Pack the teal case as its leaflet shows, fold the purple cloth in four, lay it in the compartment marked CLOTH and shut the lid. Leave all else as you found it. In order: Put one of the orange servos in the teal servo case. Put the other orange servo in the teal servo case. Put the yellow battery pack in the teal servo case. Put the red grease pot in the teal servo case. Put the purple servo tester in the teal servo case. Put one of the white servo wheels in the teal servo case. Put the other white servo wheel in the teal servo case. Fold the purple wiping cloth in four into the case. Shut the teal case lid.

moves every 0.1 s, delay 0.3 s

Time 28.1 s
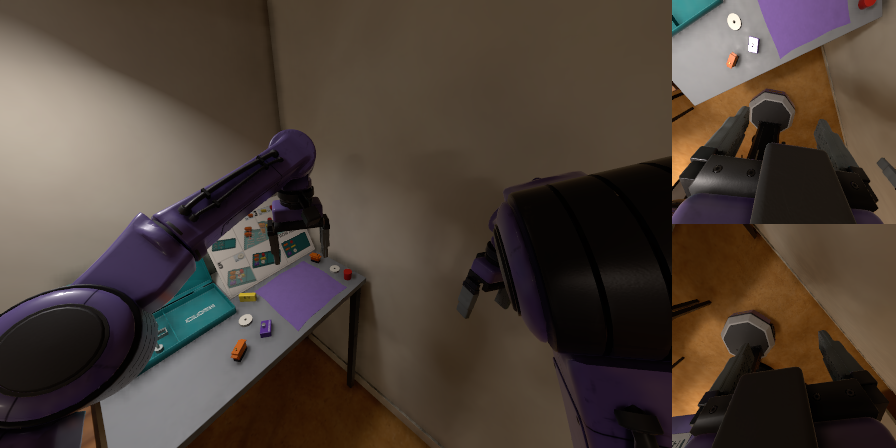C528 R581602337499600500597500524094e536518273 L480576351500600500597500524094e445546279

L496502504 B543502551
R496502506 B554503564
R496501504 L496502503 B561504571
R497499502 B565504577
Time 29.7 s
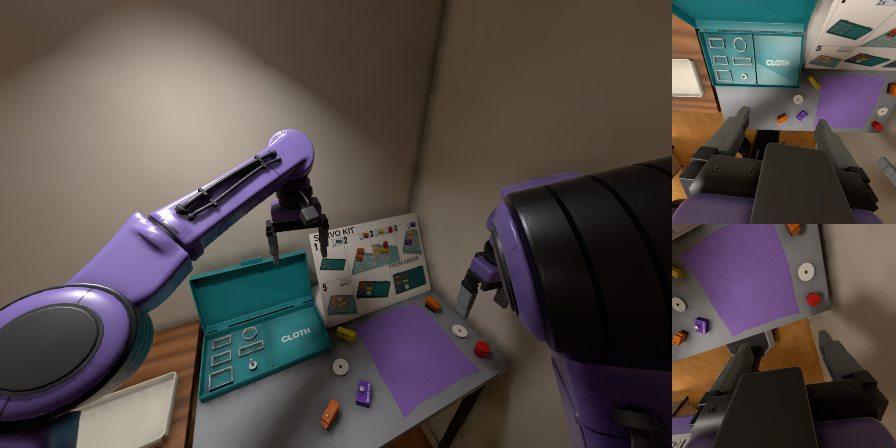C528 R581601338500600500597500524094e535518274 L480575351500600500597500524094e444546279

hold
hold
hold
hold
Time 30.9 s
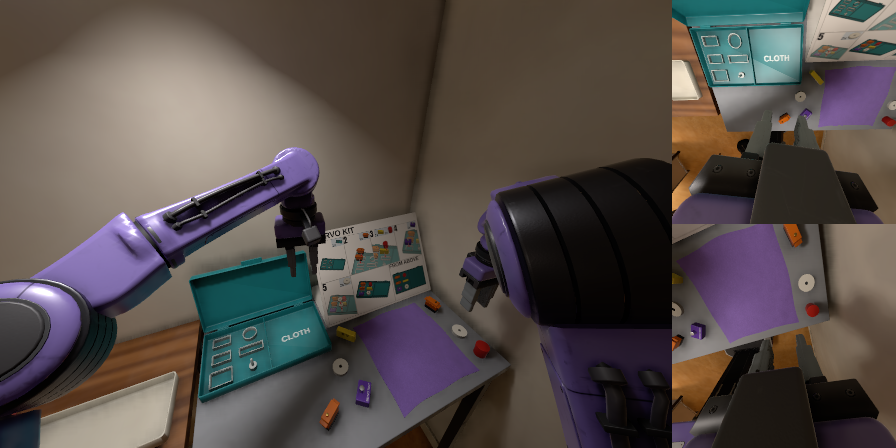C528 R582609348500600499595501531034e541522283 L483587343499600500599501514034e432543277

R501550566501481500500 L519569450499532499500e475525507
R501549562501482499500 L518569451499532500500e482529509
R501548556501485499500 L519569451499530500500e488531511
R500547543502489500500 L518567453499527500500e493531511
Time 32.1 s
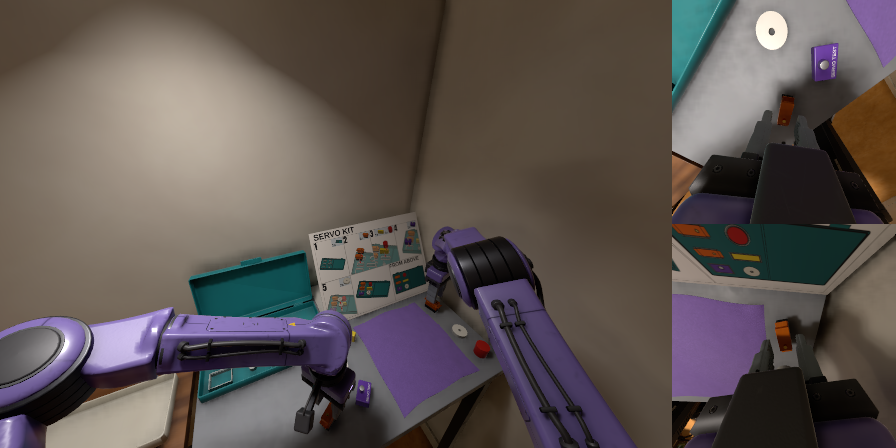C528 R582644385500600500578500562034e555555313 L496643308500600500583500445034e419565284

hold
L500509500
L501518499
L501525499e503514504
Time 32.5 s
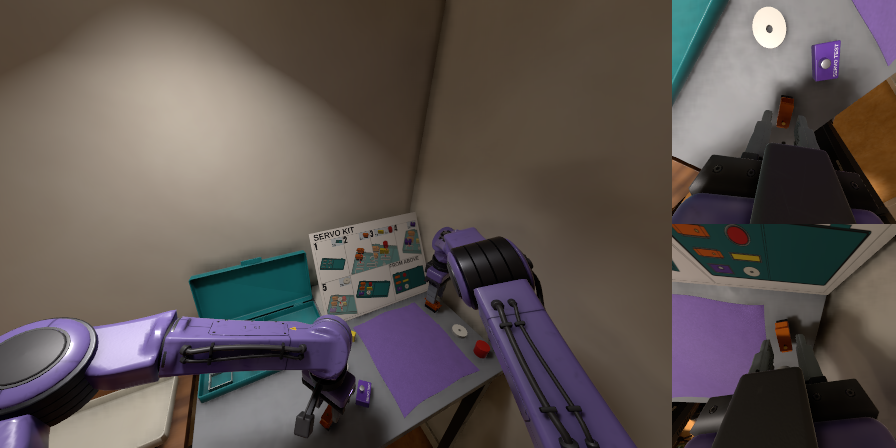C528 R582644385500600500578500562034e555555313 L496644308500600500583500445034e419565284

L501524499e503515504
L500517500
hold
L500503500
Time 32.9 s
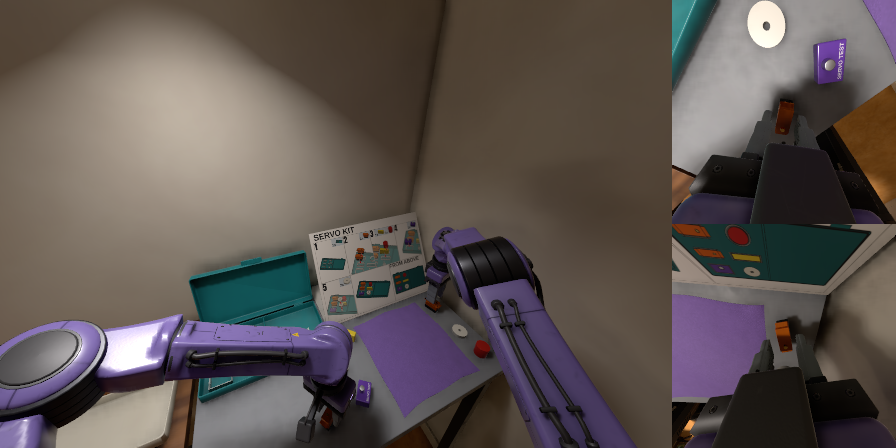C528 R582644385500600500578500562034e555555313 L496650308500600500583500445034e420568285

hold
hold
L500500500500500500466
hold
hold
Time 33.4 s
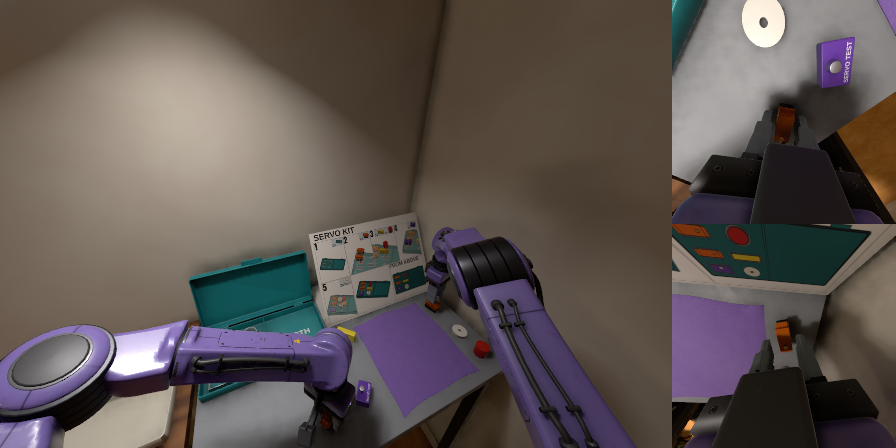C528 R582644385500600500578500562034e555555313 L496652308500600500583500445034e420570285

hold
L500491500
L500474500
L495456503500495500500e491475492
L486443507500486500500e486466487
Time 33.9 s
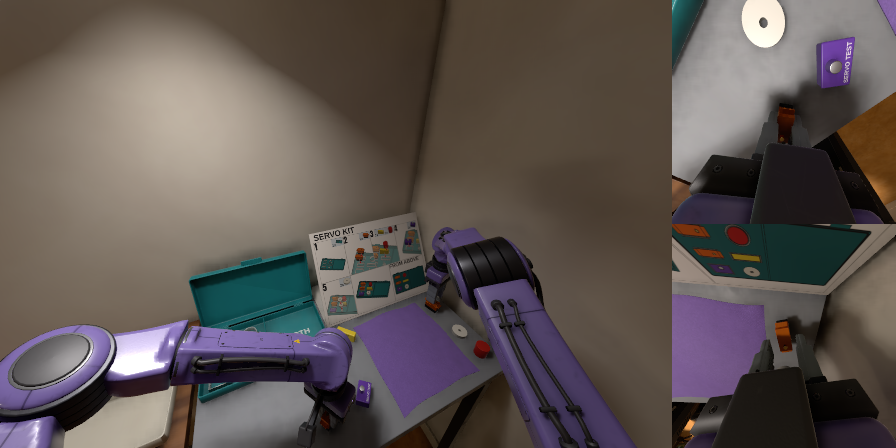C528 R582644385500600500578500562034e555555313 L496652308500600500583500445019e420570285

L474448513500475500500e479468484
L461463521500466500500e475473482
L453481525499461500500e473482483
L451493527499458500500e475487484
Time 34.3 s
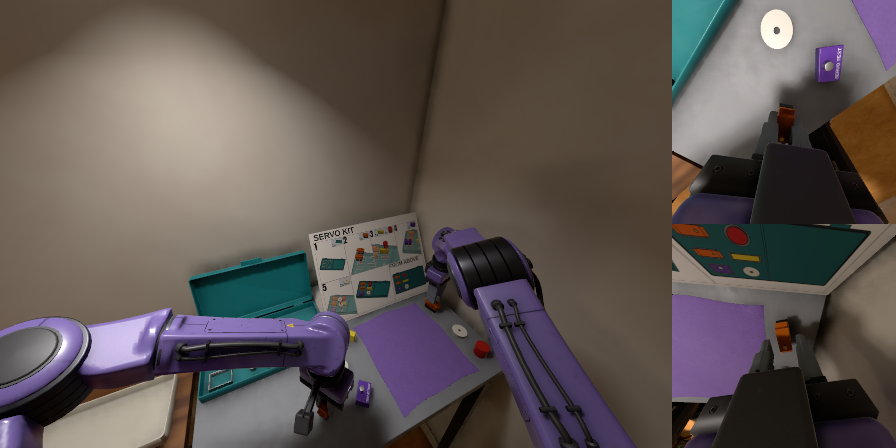C528 R582644385500600500578500562034e555555313 L493637310500600500589500454019e416561282

L453497526500458500500e478490485
L455499524500457501500e482491487
L457499523500457501500e484492488
L458499522500457500500e487492489
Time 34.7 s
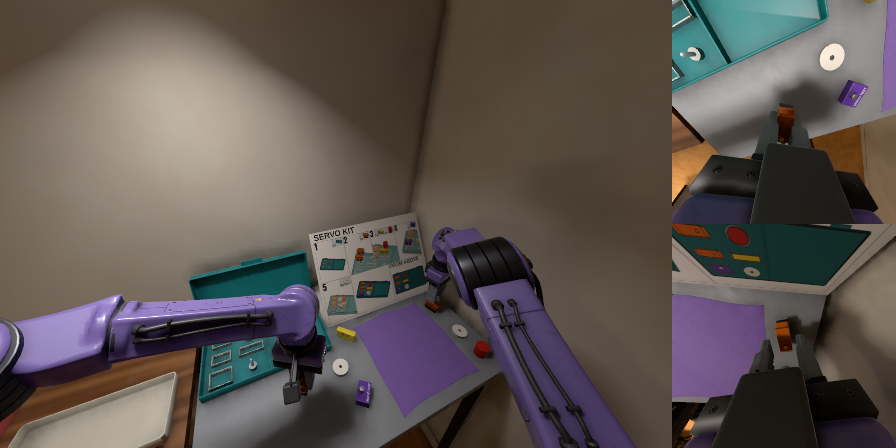C528 R582644385500600500578500562034e555555313 L479633317500600500600499496019e409556277

L459500522500458500500e488492489
L460500522500458500500e490493490
L461499521500458500500e491494491
L461499521501458501500e494494493
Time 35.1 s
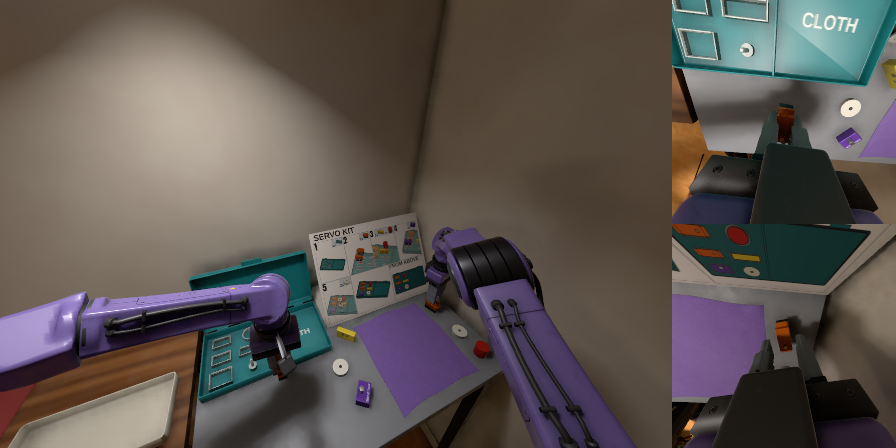C528 R582644385500600500578500562034e555555313 L465633325500600500591500541019e404554273

L461500521500458501500e495494493
L460500522501457501500e496496495
L459500522500457500500
L458499523500457500500
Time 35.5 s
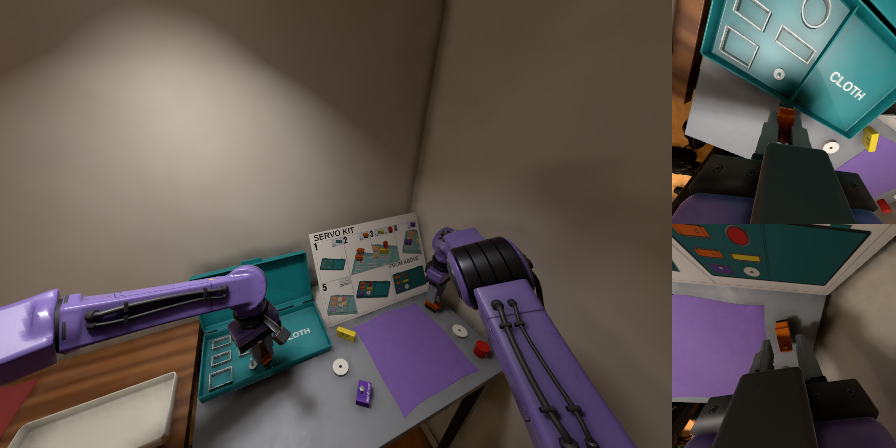C528 R582644385500600500578500562034e555555313 L453633331500600500563500578019e401552271

L456499524500458500500
L454499525501458500500e499501500
L451500527501458500500e499505502
L447502529501459500500e500509505
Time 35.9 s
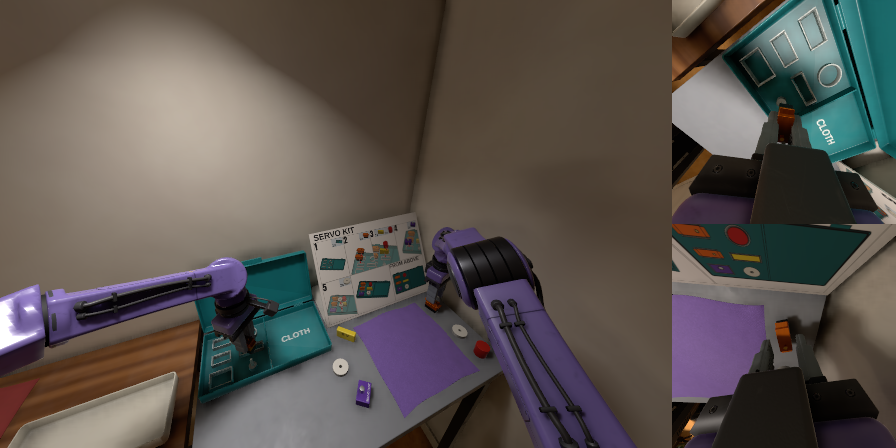C528 R582644385500600500578500562034e555555313 L440633339500600499521501598019e401551270

L449507527500464501500e502512508
L458515522500473501500
L472519515500482501500
L484518509
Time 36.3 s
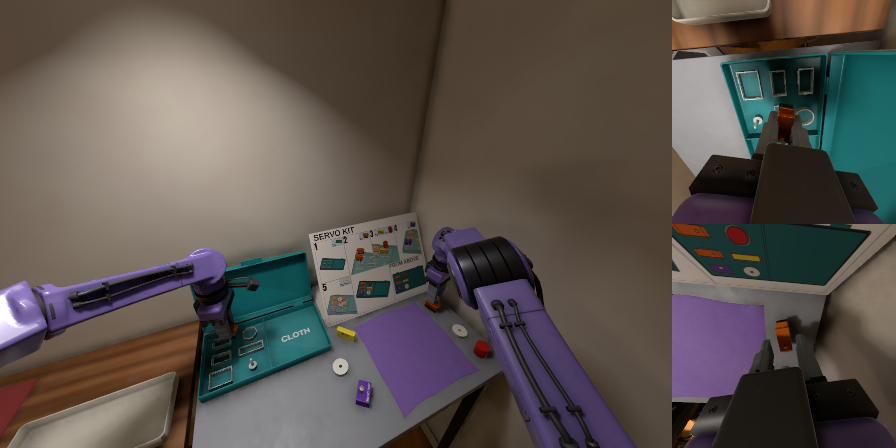C528 R582644385500600500578500562034e555555313 L424633347500600500476500597019e401553271

L493512504501496500500
L497507501
hold
L500502500500500500500
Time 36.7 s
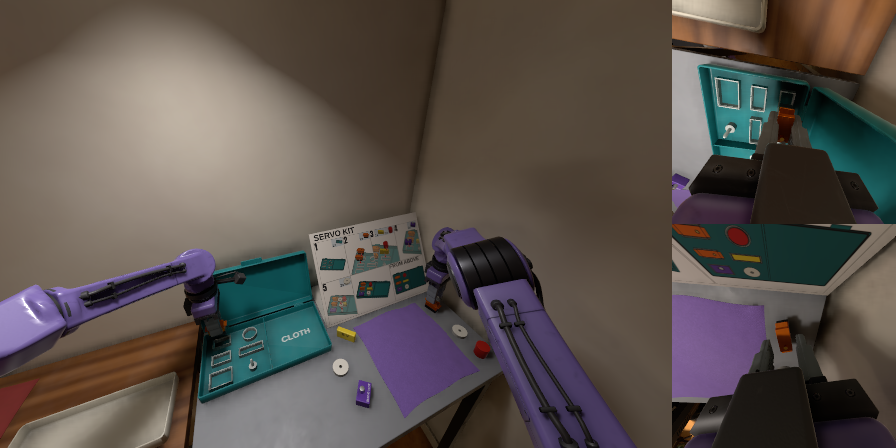C528 R582644385500600500578500562034e555555313 L417639351500600500461500592019e401557273

hold
L500500500
hold
hold
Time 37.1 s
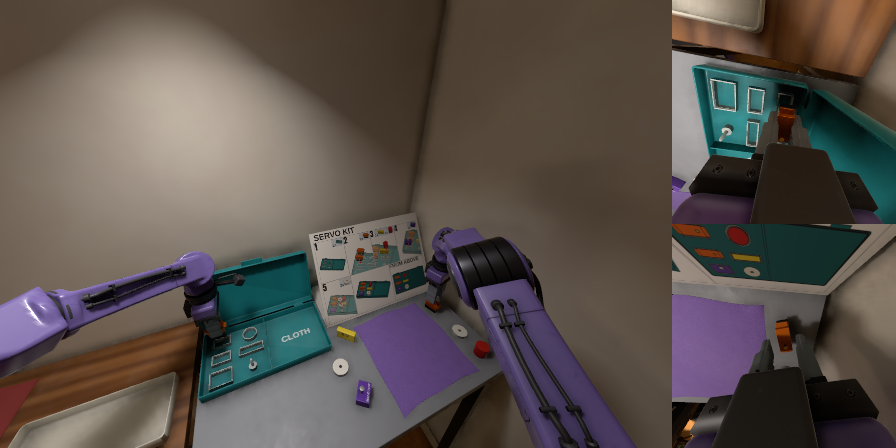C528 R582644385500600500578500562034e555555313 L417640351500600500461500592019e401558273

hold
R500509500 L501507500
R500517500 L502514501
R500524500500499500500 L502520501500499500500
R500523501 L501521501
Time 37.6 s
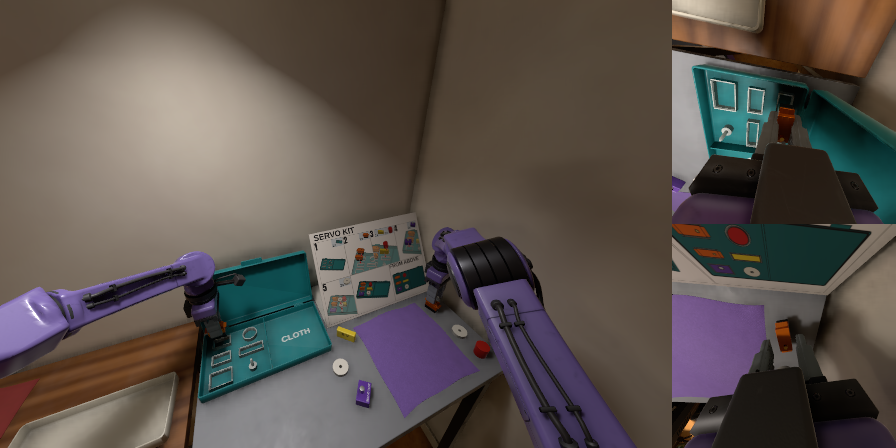C528 R582644385500600500578500562034e555555313 L417640351500600500461500592019e401558273

R500517500 L500518500
L500515500
L500513500
L500512499e498509502
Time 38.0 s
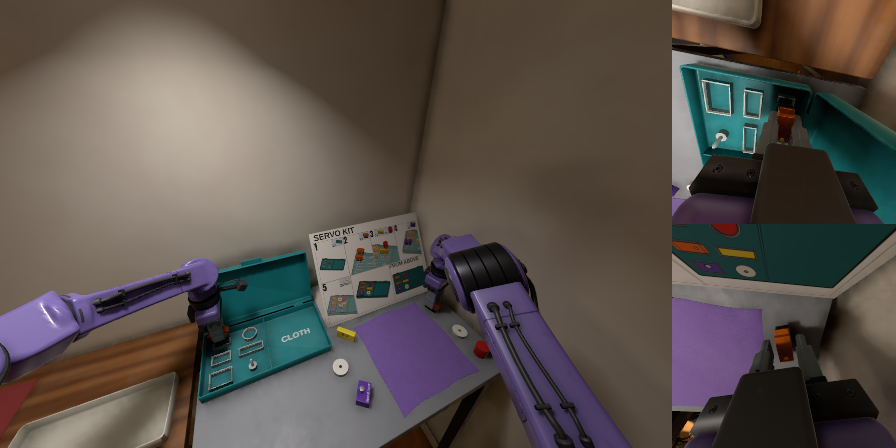C528 R582651385500600500578500563034e556559315 L417646352500600500460500592019e402560275

L500509500
L500505500
hold
hold
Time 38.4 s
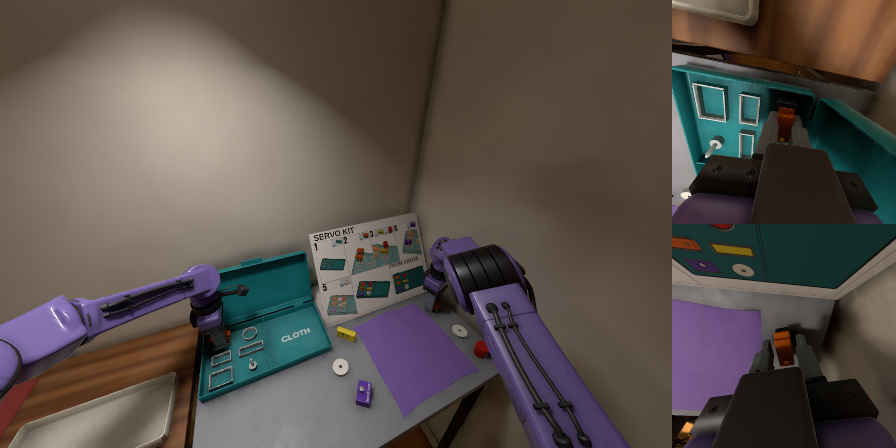C528 R582652385500600500578500563034e556559315 L417650352500600500460500592019e402563276

hold
R500500500500500500466 L500500500500500500510
hold
hold
hold
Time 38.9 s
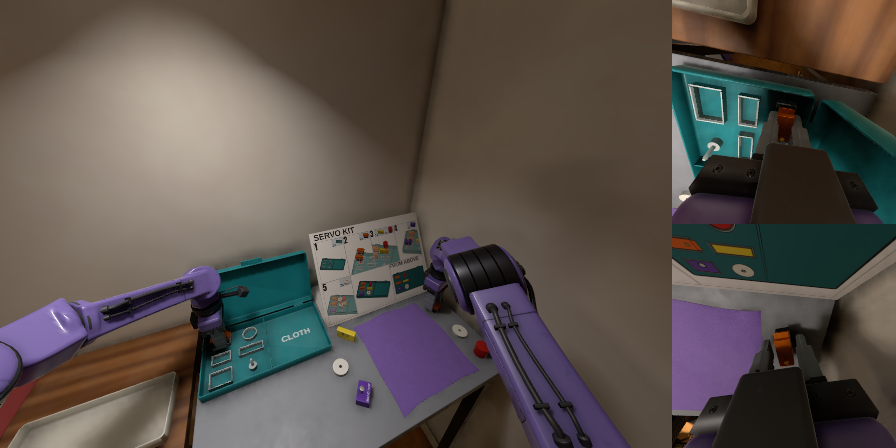C528 R582652385500600500578500563034e556559315 L417651352500600500460500592022e402563276

R500491500 L500492499
R500475500 L500477499
R497456497500499500500e493474490 L501461497500503500500
R490441490500496500500e487461483 L503451493500508500500
R476442478500492500500e477453475 L505453487500516500500
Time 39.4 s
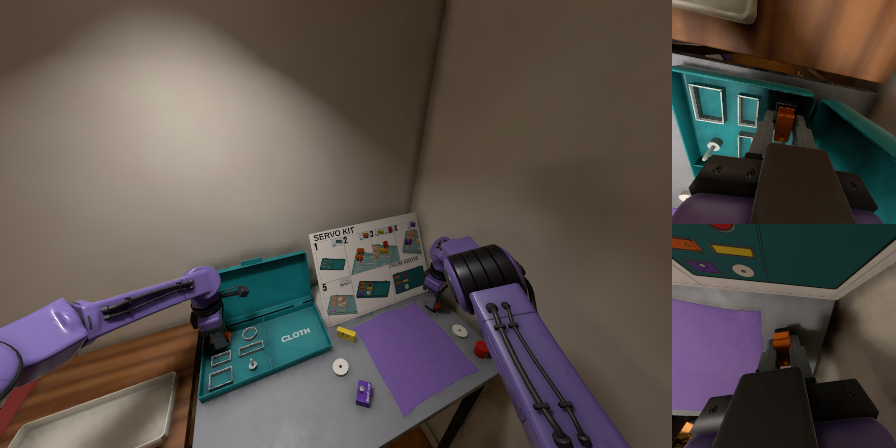C528 R582651385500600500578500563019e556558314 L417650352500600500460500592029e402562275

R459455465500487500500e467449467 L508464482500526500500
R447472454499485500500e460452462 L509477479499533500500
R442485449499484500500e458459459 L510488478499537500500
R445491450499487500500e462467461 L509494478499538500500
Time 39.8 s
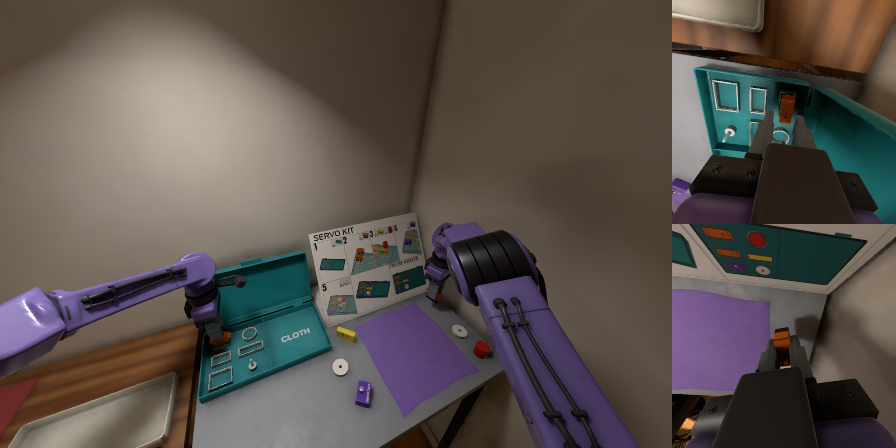C528 R578635382500600501575499566019e550545308 L418636350500600500469500595029e399554271

R452495456499490500500 L510498478500539500500
R464496466499494501500 L511498477500539500500e483502486
R478498479 L512499476500539500500e483503486
L513499473500535500500e483503485
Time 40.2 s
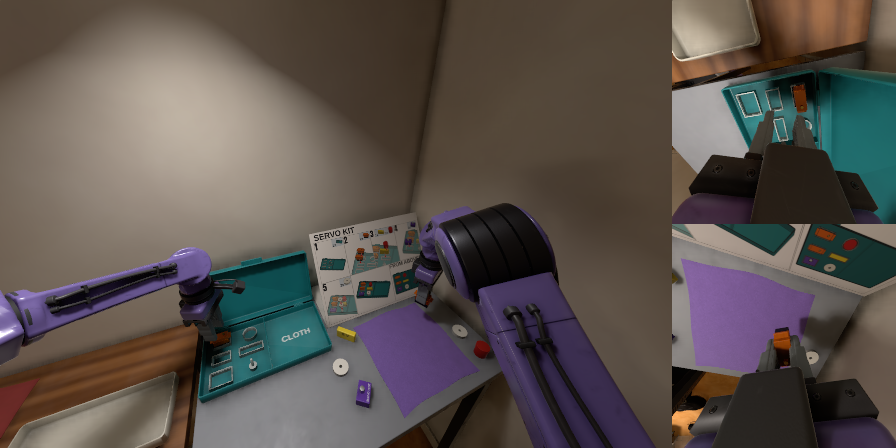C528 R561629367500600501563499577019e538533295 L421632343500600500508500600029e395553266

Re502498498 L514500470500530500500e484500484
L513499472500521500500e488499486
R500500500
L504499490499505500500
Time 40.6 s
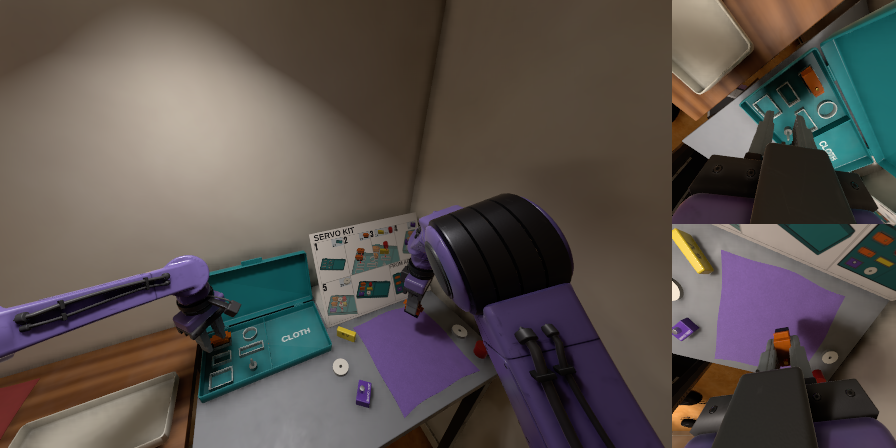C528 R554629361500600500560500580019e535530291 L425631335500600501548500588029e389553261

L501500497
hold
hold
B500500501
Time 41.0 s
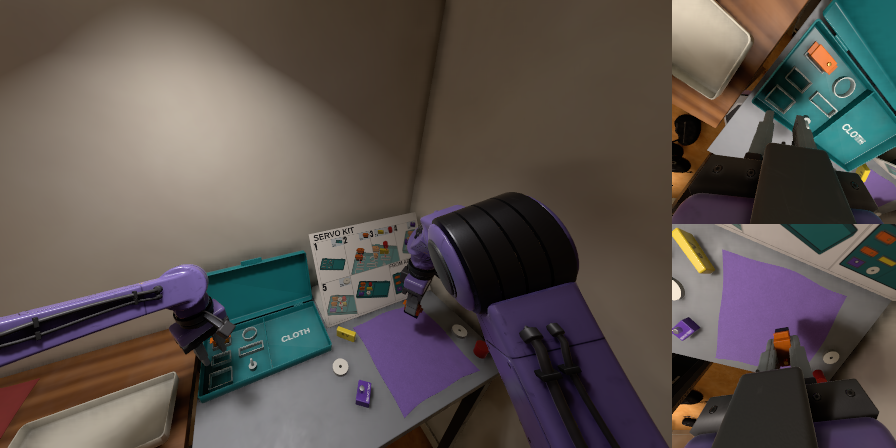C528 R554629361499600500560500580019e535530292 L427631329500600501560500580029e387553259

B500500510
B500500527
R498499500 B500500547
R497499500500499499500 L497500499 B500500561
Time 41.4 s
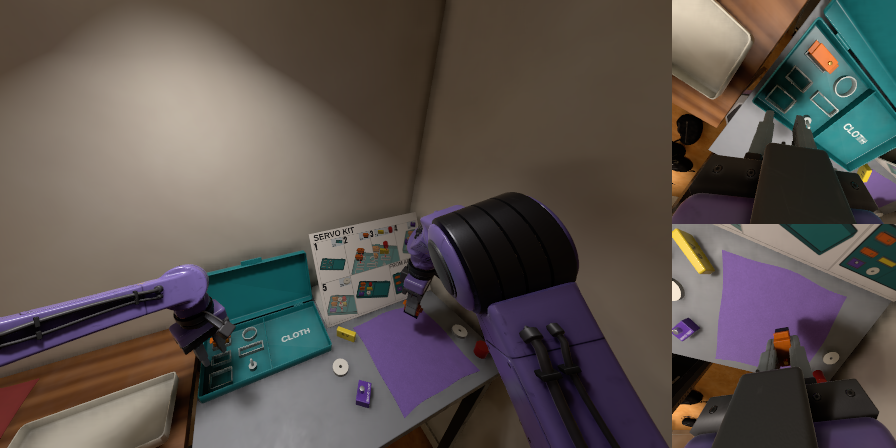C528 R554629361499600500560500580019e535530292 L427631329500600500560500580029e387553258

B500500566
R498499500 B500500563
B499500552
R501500500 B499500536
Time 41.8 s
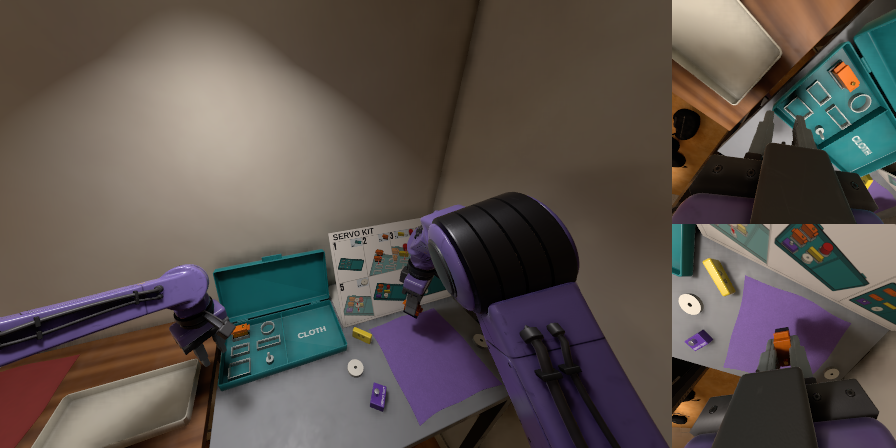C528 R553629361500600500560500580019e533530292 L427631329500600500560500580029e386553256

hold
R503500499 L502500500
R503500500500501501500 L502500501
hold
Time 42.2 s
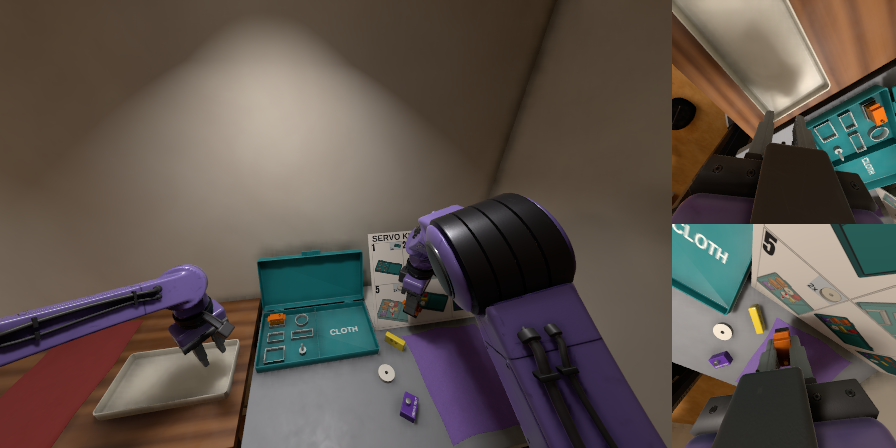C528 R553628361500600500560500580019e535530292 L427631329500600500560500580029e387553258

hold
hold
hold
R500500500
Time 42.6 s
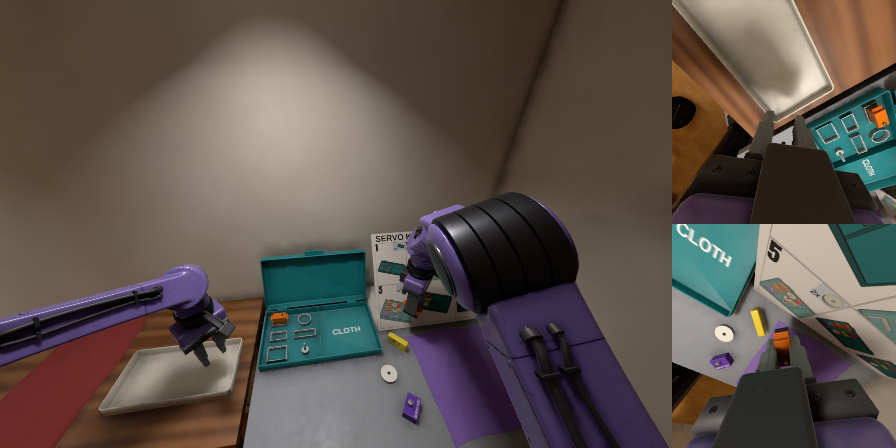C528 R554629361499600500560500580019e535530291 L427631329500600500560500580029e387553259

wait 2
R498500499
R486501494500498500500e500495495
R470503487500495500500e497492489
R453505480500491500500e497488484
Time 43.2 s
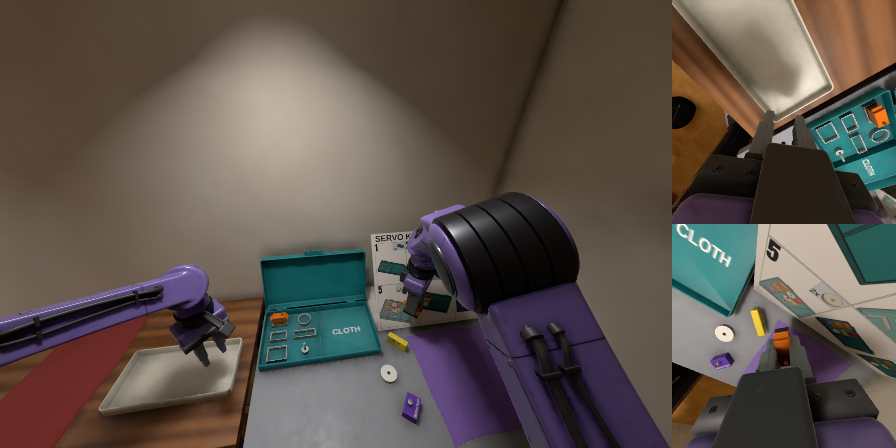C528 R554629361499600500560500580019e535530291 L427631329500600500560500580029e387553259

R440506476500488500500e497488483
R430505479500485500500e499491487
R424505485500482500500e499496494
R421504493500480500500e496503501
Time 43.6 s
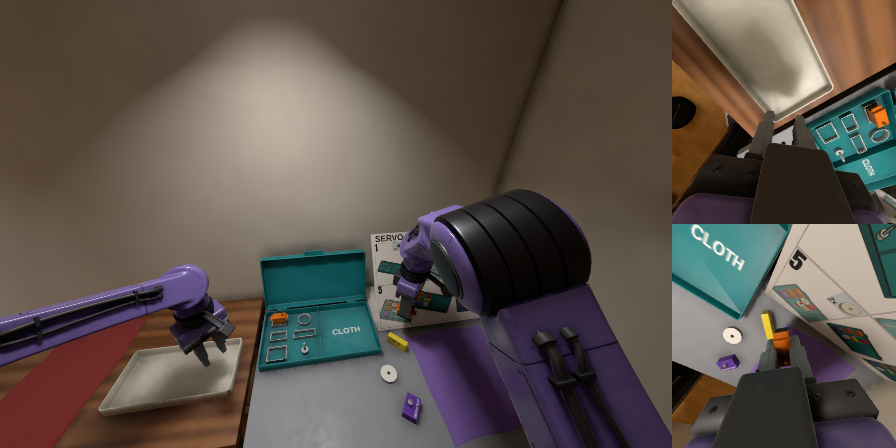C528 R544630357500600500556500583019e534527287 L427631329500600500560500580029e387553259

R419502499500478501500e495509509
R418501503500477501500e491515514
R418501505500477501500e489520517
R418501505500477500500e488525521
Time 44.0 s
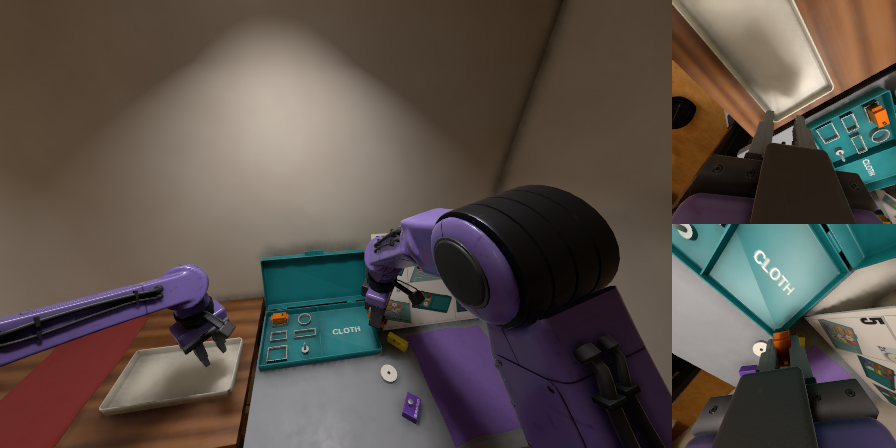C528 R521631352500600500539500592019e533527286 L427631329500600500560500580029e387553259

R418501506500478500500e487530524
R418501506500479501500e485536526
R418501506500481501500e481543525
R422503505500483501500e479550524
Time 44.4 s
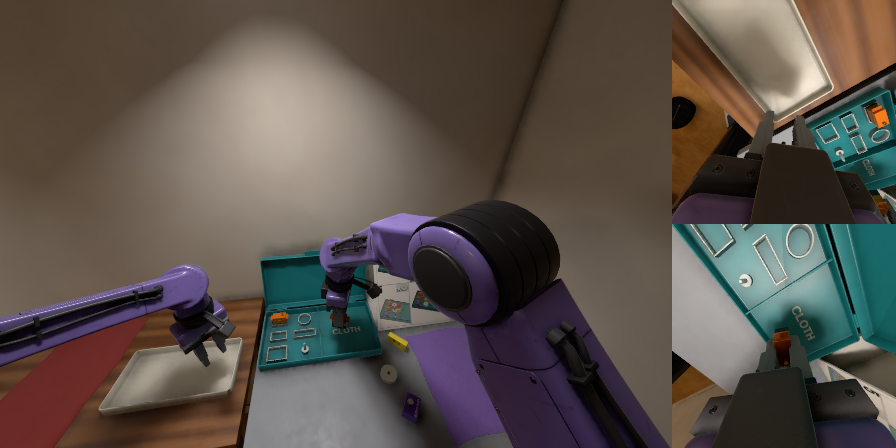C528 R496632354501600500515500599019e529534292 L427631329500600500560500580029e388553259

R428505504501486501500e477555522
R444513504501490501500e480553517
R461519503501494501500e483547512
R478520502
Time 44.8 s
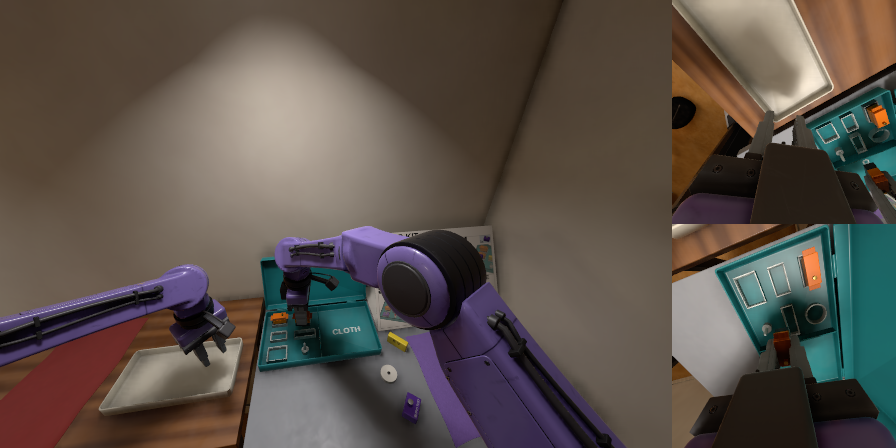C528 R470632355501600499494501600019e523549300 L427631329500600500560500580029e388553259

R489516501
R495510500500499500500
R499505500500499500500
R500502500
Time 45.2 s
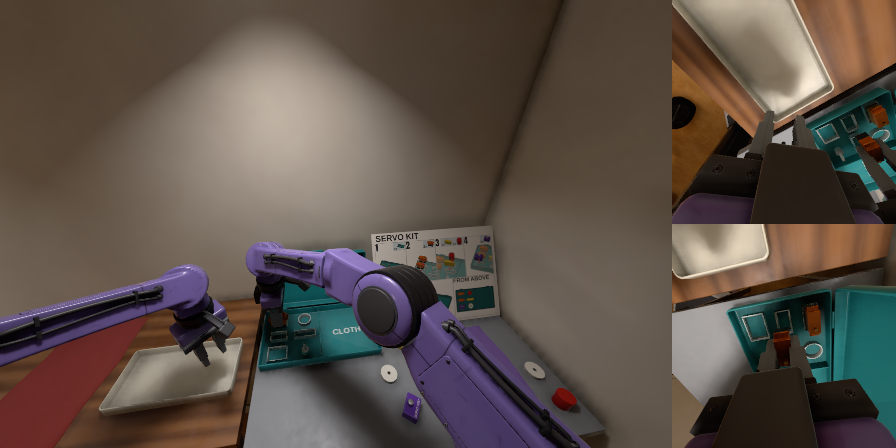C528 R458637356500600500487500599019e518561303 L427631329500600500560500580029e388553259

hold
hold
R500508500
R500516500501499500500
